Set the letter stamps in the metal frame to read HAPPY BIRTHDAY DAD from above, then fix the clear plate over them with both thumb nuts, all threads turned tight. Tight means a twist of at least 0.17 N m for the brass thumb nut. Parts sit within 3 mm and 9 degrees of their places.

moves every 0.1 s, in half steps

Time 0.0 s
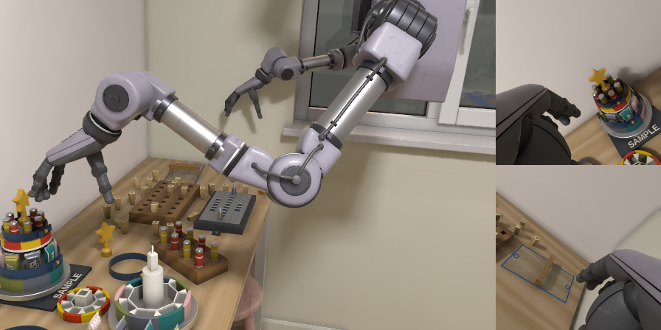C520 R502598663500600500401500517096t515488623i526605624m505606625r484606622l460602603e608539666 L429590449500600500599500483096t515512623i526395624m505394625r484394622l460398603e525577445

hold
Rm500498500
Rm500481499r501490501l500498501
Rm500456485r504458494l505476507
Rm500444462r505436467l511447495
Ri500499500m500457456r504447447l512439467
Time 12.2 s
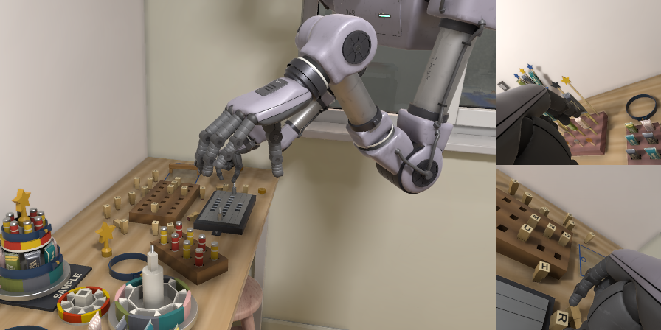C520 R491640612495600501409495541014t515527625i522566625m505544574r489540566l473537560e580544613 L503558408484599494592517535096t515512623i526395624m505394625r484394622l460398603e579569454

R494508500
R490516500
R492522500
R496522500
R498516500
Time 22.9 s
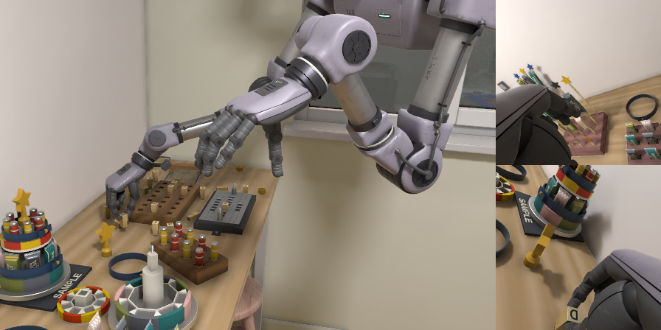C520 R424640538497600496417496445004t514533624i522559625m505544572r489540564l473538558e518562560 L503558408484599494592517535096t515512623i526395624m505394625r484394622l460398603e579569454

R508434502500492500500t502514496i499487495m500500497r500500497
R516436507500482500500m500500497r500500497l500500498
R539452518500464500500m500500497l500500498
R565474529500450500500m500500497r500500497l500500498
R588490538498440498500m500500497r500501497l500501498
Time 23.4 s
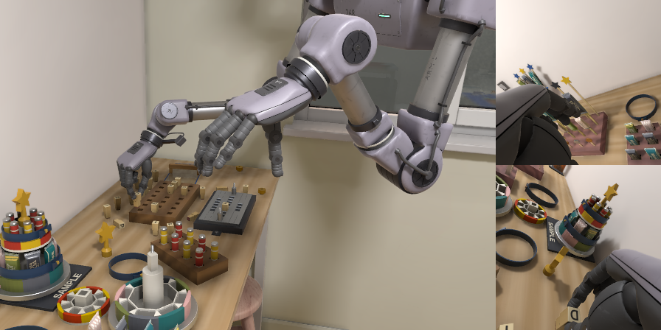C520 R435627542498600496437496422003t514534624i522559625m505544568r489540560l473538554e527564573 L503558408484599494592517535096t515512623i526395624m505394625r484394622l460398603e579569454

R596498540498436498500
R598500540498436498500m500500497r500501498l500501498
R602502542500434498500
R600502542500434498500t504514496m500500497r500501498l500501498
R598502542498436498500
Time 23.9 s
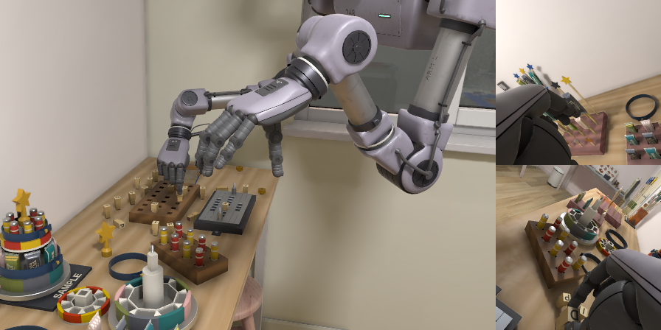C520 R462627553500600496493496400003t514534624i522559625m505544564r488542556l472539552e536560593 L503558408484599494592517535096t515512623i526395624m505394625r484394622l460398603e579569454

R602500544498436498500
R604500544500434498500
R602502542500434498500
R598502542498436498500
R590502540500436498500
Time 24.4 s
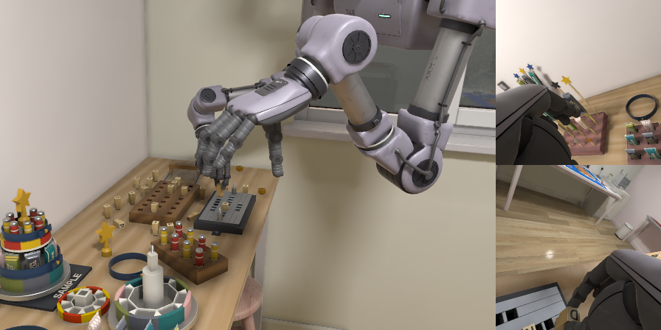C520 R490627565502600497551496414003t514534624i522559625m505544563r488542556l472539551e546555605 L503558408484599494592517535096t515512623i526395624m505394625r484394622l460398603e579569454

R583504536500434498500
R555512522500438498500
R531522513500446498500
R512538505500460498500
R504550500500474498500
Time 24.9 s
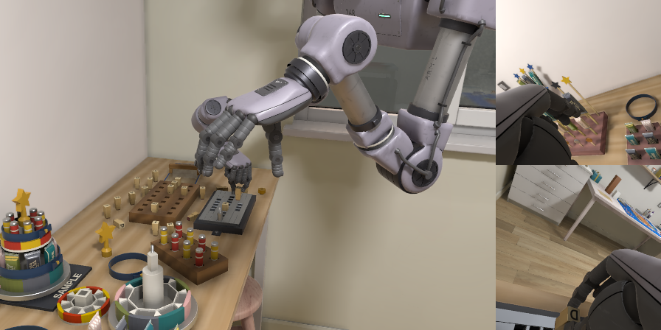C520 R501633570504600498585496447003t514534624i522559625m505544563r488542556l472539551e550560597 L503558408484599494592517535096t515512623i526395624m505394625r484394622l460398603e579569454

R500542498502488500500
R500524500
R500512502
R498504500500500500500
hold
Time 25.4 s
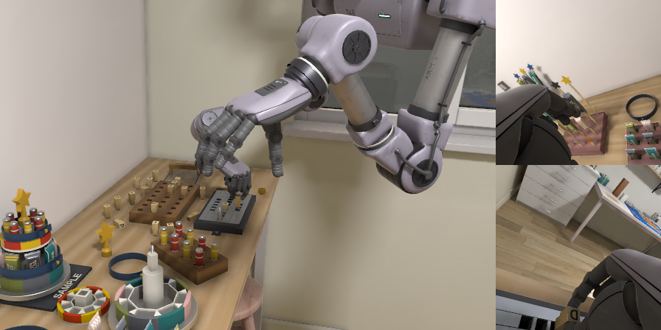C520 R500638569504600499587496450003t514534624i522559625m505544563r488542556l472539551e549563591 L503558408484599494592517535096t515512623i526395624m505394625r484394622l460398603e579569454

hold
hold
R498504500500502500500
R498508500502504498500
R498512500
R498512500
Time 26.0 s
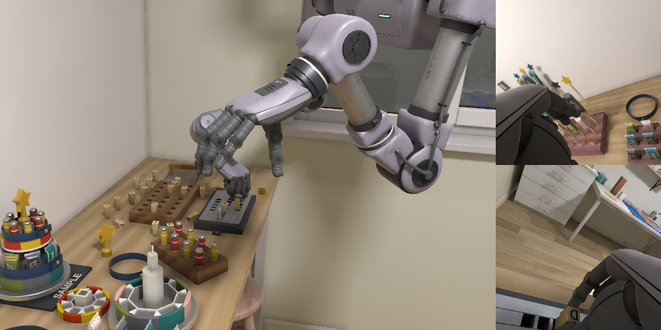C520 R500640569505600500586496449003t514534624i522559625m505544563r488542556l472539551e548563590 L503558408484599494592517535096t515512623i526395624m505394625r484394622l460398603e579569454

R500512500
R500510500
R500510500
R498512500
R500512500
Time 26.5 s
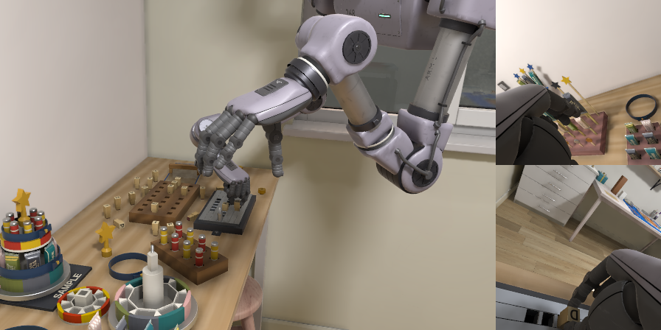C520 R500643569505600500586496449003t514534624i522559625m505544563r488542556l472539551e547564588 L503558408484599494592517535096t515512623i526395624m505394625r484394622l460398603e579569454

R500510500
R500506500
hold
hold
hold
R500502500t502507498i499493498
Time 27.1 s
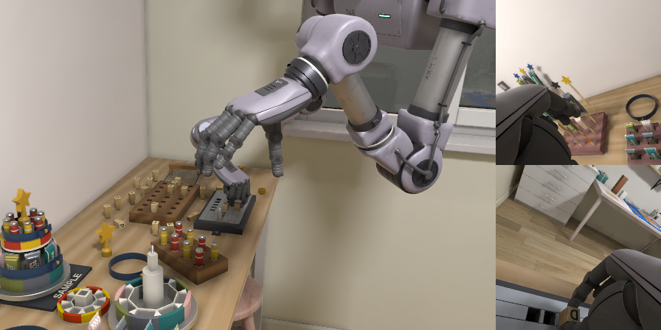C520 R500644569505600500586496449003t514534624i522559625m505544563r488542556l472539551e547564587 L503558408484599494592517535096t515512623i526395624m505394625r484394622l460398603e579569454

Rt500499500i500499500
Ri500501500
R500498500
R500492500t500499500i500501500
R500482500i500501500
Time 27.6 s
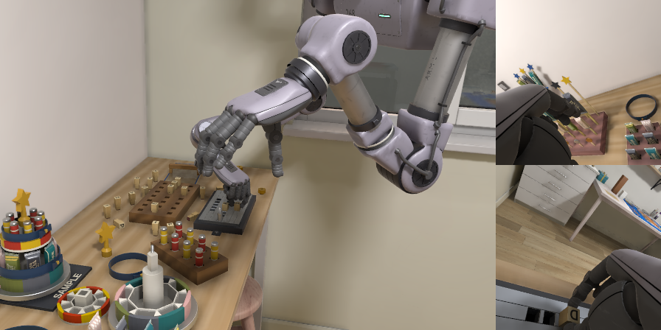C520 R500644569505600500586496449006t514532624i522562625m505544563r488542556l472539551e547564587 L503558408484599494592517535096t515512623i526395624m505394625r484394622l460398603e579569454

R500464500500502500500t500498500i500502500
R496450500500506500500
R482452491500518500500t500498500m500500503r500499502l500499502
R465464481498532498500t501498500m500500506r500499505l500499504
R435482465498550500500m500501507r500498508l501498505
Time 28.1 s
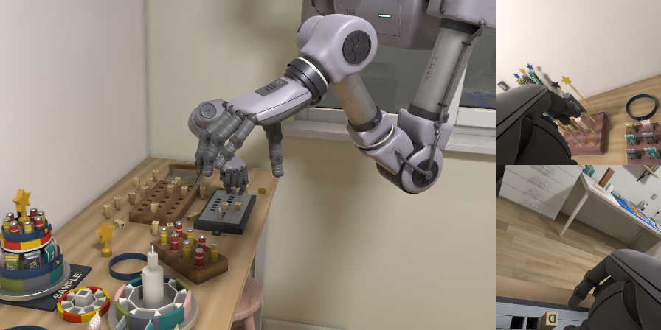C520 R496633567505600499578496437010t514530624i522563625m505544565r488541558l473539553e547561595 L503558408484599494592517535096t515512623i526395624m505394625r484394622l460398603e579569454

R412494452500564500500m500500506l500499505
R402500444498568500500m500500505r500499505l500499504
R396500442498572502500m500499504l500500503
R396500442500572502500i500501500r500500502
R398502442500572502500
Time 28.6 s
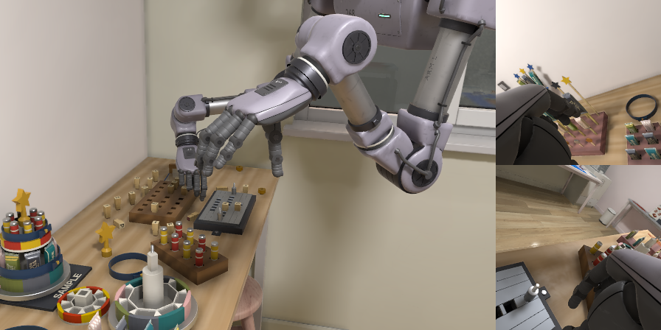C520 R470632553504600497525496403010t515529624i522564625m505543573r489540565l473537559e534561589 L503558408484599494592517535096t515512623i526395624m505394625r484394622l460398603e579569454

R396506442500572502500m500500501
R404514448500568502500
R422528455500560504500
R443538466500550504500
R471532481500530502500
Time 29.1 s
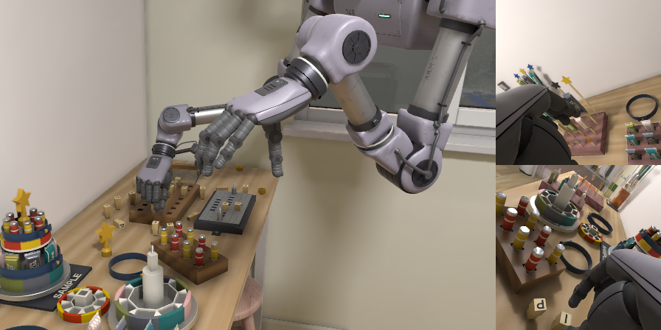C520 R447637540501600494467495406011t515529624i522564625m505543574r489540566l473537559e527564575 L503558408484599494592517535096t515512623i526395624m505394625r484394622l460398603e579569454

R486522493502514502500
hold
hold
hold
R502510494500502500500t500498500i500502500
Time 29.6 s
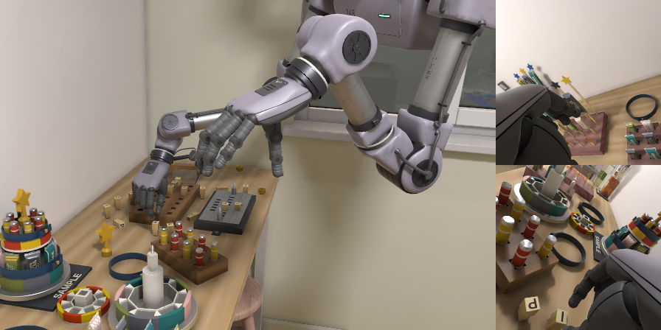C520 R445640539500600495461495408011t515529624i522564625m505543574r489540566l473537559e527564572 L503558408484599494592517535096t515512623i526395624m505394625r484394622l460398603e579569454

R502518490500504500500
R502522492
R500520498
R500516500
R502510500
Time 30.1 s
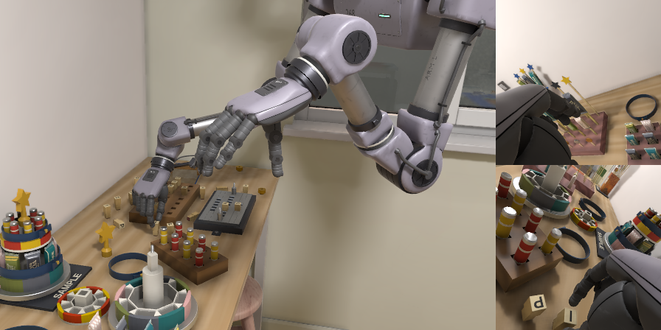C520 R445645537500600495459495409013t515527624i522566625m505543574r489540566l473537559e526564570 L503558408484599494592517535096t515512623i526395624m505394625r484394622l460398603e579569454

R500504500
hold
hold
hold
R500502500t500502500i500499500
Rt500506500i500495500
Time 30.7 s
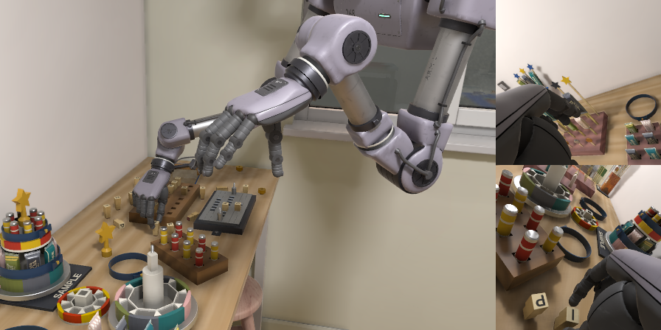C520 R445646537500600495459495409012t515528624i522566625m505543574r489540566l473537559e525564569 L503558408484599494592517535096t515512623i526395624m505394625r484394622l460398603e579569454

R500502500
R500502500t500505500i500495500
Rt500504500i500495500
R500498500t500502500i500499500
R500492500t501505498i500495498m500500499
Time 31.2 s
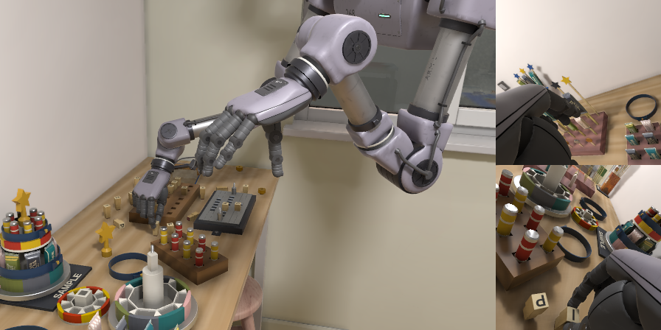C520 R445646537500600495459495409005t515532625i522561626m505543574r489540566l473537559e525564569 L503558408484599494592517535096t515512623i526395624m505394625r484394622l460398603e579569454

R500484500t501510496i499490496m500500497r500500497l500500498
R500464500500502500500t502514495i499486494
R502444502i499487495m500500497r500500497l500500497
R508432506500510500500m500500497r500500497
R518436511500524500500m500500497r500500497l500500498
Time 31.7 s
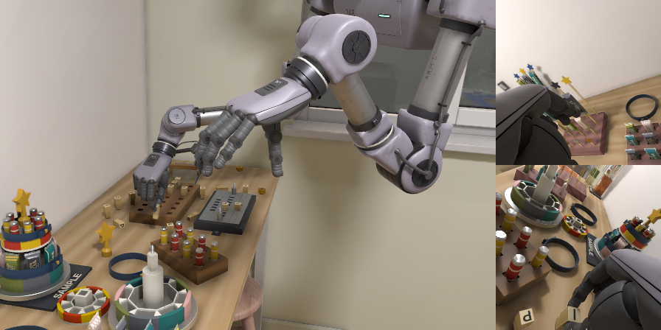C520 R446632538499600495454495412003t514534624i522560625m505543570r489540562l473537556e531565574 L503558408484599494592517535096t515512623i526395624m505394625r484394622l460398603e579569454

R545456524500546500500m500500497l500500498
R572476541500564500500m500500497r500500497l500500498
R596492554500576500500
R604498560500582500500m500500497r500501497l500501498
R605500562500582500500
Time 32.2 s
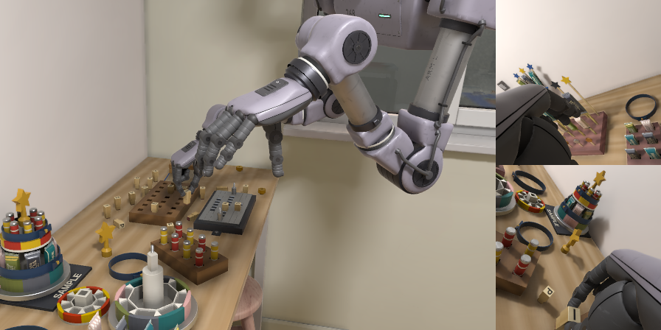C520 R468627551497600497409496458003t514534624i522560625m505544566r488541558l473538553e564565583 L503558408484599494592517535096t515512623i526395624m505394625r484394622l460398603e579569454

R607500565500584500500
R600502556500582500500m500501498r500501499l500501498
R588504550502584500500
R561512535502580500500
R533524519502570500500m500501499r500501499l500501499
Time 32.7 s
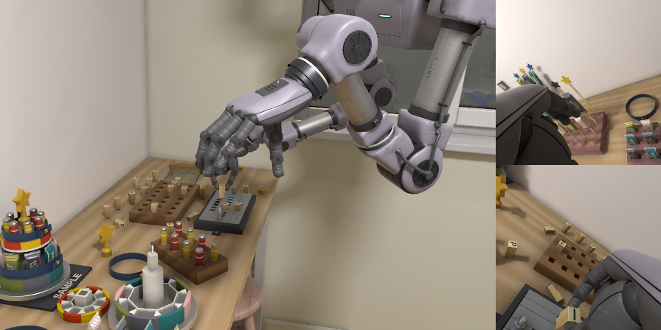C520 R490629564496600499405496530004t514534624i522560625m505545563r488542556l472539551e591559576 L503558408484599494592517535096t515512623i526395624m505394625r484394622l460398603e579569454

R514540507502552500500
R506550500502534500500
R500542500500516500500
R500526500
hold
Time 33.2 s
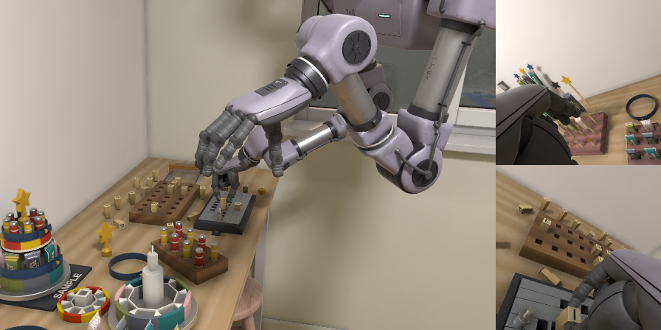C520 R491638565496600500414496550004t514534624i522560625m505545563r488543556l472540551e589561569 L503558408484599494592517535096t515512623i526395624m505394625r484394622l460398603e579569454

R500502500
hold
hold
R502502500500502500500
R502508500500504500500
R500510500498504498500
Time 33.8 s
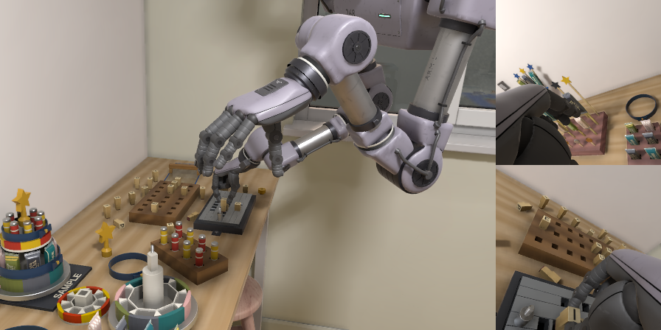C520 R491639565496600500414497552004t514534624i522560625m505545563r488543556l472540551e588562569 L503558408484599494592517535096t515512623i526395624m505394625r484394622l460398603e579569454

R500510500
R500512502
R500512500
R500510500
R500512500
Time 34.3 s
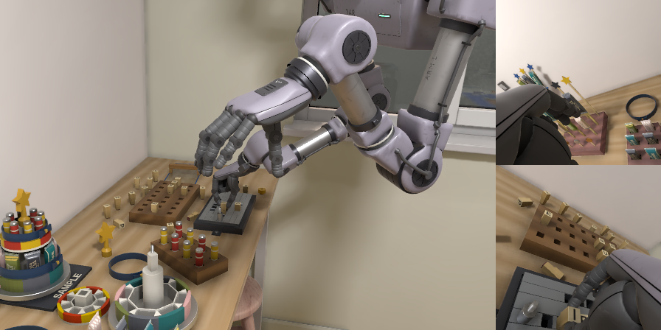C520 R491642565497600500415498552004t514534624i522560625m505545563r488543556l472540551e587562569 L503558408484599494592517535096t515512623i526395624m505394625r484394622l460398603e579569454

R500512500
R500512500t504513496
R500508500
R500504500
hold
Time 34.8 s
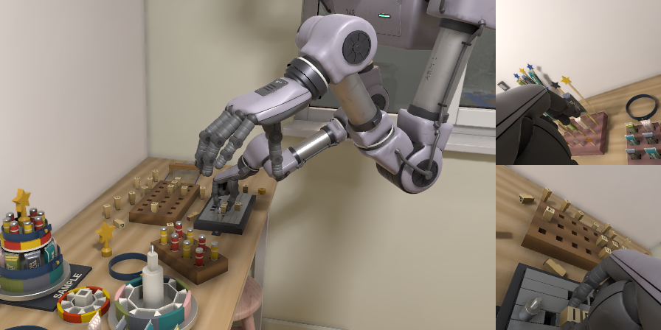C520 R491645565497600500415498552004t515534624i522560625m505545563r488543556l472540551e586563569 L503558408484599494592517535096t515512623i526395624m505394625r484394622l460398603e579569454

hold
Rt502507498i500494498
R500502500t499500500i500499500
Rt500499500i500501500
R500498500
R500492500t501499500i500501500
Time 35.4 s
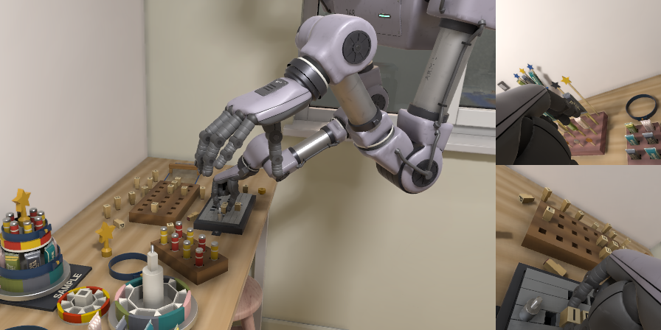C520 R491645565497600500415497552007t514532624i522561625m505545563r488543556l472540551e586563569 L503558408484599494592517535096t515512623i526395624m505394625r484394622l460398603e579569454

R500482500i500501500
R500464500t500499500
R498450498500498500500
R487454487500492500500
R473464477500484500500t500499500i500501500m500499505r500498504l500499504
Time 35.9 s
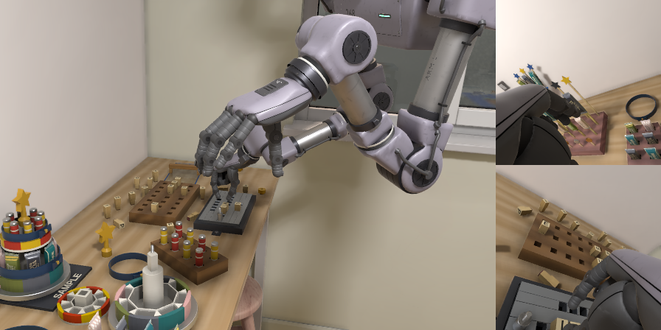C520 R490635564497600499413498550008t515531624i522562625m505545563r488543556l472540551e589562569 L503558408484599494592517535096t515512623i526395624m505394625r484394622l460398603e579569454

R450480460502474502500t500498500m500498507r500497506l501498505
R432494445502468502500i500501500m500499508r500498508l501498506
R421498435500466502500i500501500m500500506l500499505
R421500433500466500500m500500505r500500504
R423506433500464500500l500500502
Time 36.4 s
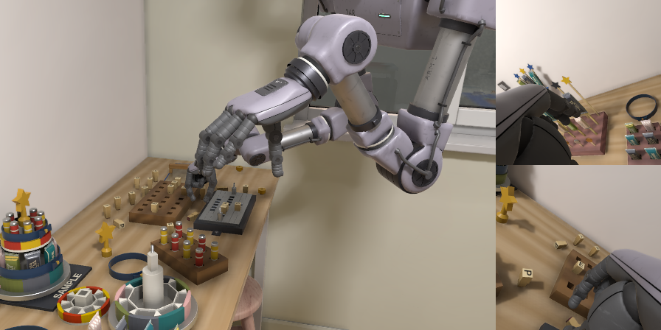C520 R472633549496600499403496523010t515529624i522564625m505544572r489540564l473538558e576567561 L503558408484599494592517535096t515512623i526395624m505394625r484394622l460398603e579569454

R423514437500464502500r500500502l500500501
R438526451500470502500l500500501
R455534464500476502500
R477530481500486500500
R492520494500494500500
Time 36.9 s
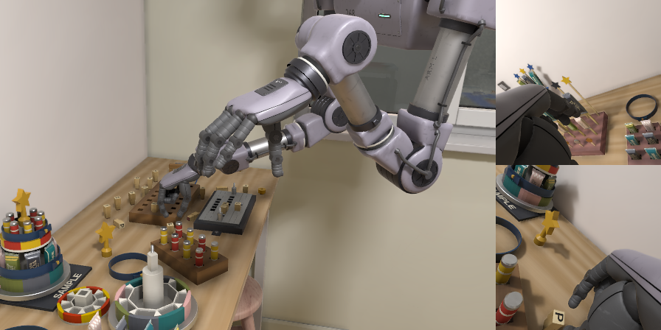C520 R457639537495600499400495498010t515529624i522564625m505543574r489540566l473538559e560570555 L503558408484599494592517535096t515512623i526395624m505394625r484394622l460398603e579569454

R500510500
hold
R500500500
hold
Rt500498500i500502500
R496508496
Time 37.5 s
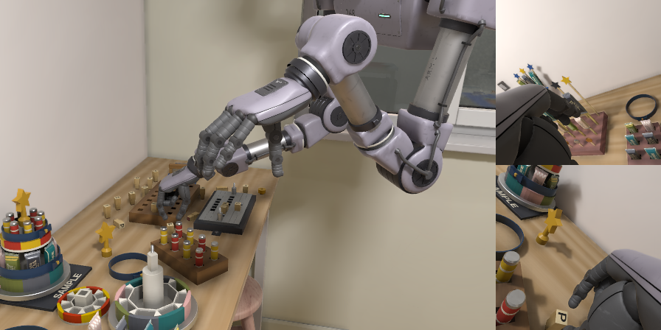C520 R457640537495600499400495498010t515529624i522564625m505543574r489540566l473538559e560570555 L503558408484599494592517535096t515512623i526395624m505394625r484394622l460398603e579569454

R492516492
R492520494
R496520498
R500516500
R500510500
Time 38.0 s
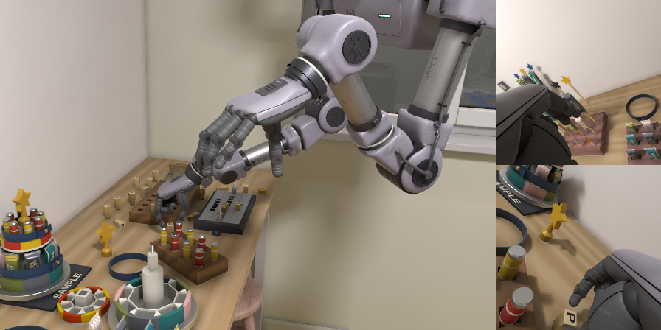C520 R456645535495600499400495498013t515527624i522566625m505543574r489540566l473538559e557570554 L503558408484599494592517535096t515512623i526395624m505394625r484394622l460398603e579569454

hold
hold
hold
R500502500t501503500i500498500
Rt501504500i500496500
R498502500t500504500
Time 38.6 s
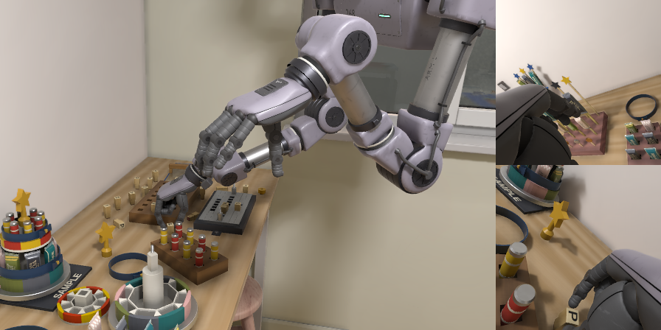C520 R456646535495600499400495498009t515530624i522563625m505543574r489540566l473538559e556570554 L503558408484599494592517535096t515512623i526395624m505394625r484394622l460398603e579569454

R498502500t500503500i500496500
Rt500503500i500496500
R502498500t500503500i500496500
R502492500t500501500i500499500
R500484500t501506498i500494498m500500499r500500499l500500499
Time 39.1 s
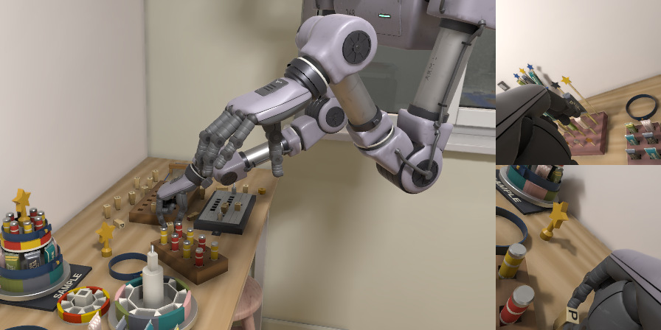C520 R456645536495600499400495498006t515532624i522561626m505543574r489540566l473538559e556570554 L503558408484599494592517535096t515512623i526395624m505394625r484394622l460398603e579569454

R500464500t501511496i499489495m500500497r500500497l500500497
R500444500500498500500t501513496i499487495
R506432506498492500500t502513496m500500497r500500497
R511436516500486500500m500500497r500500497l500500498
R524454543500474500500m500500497l500500498
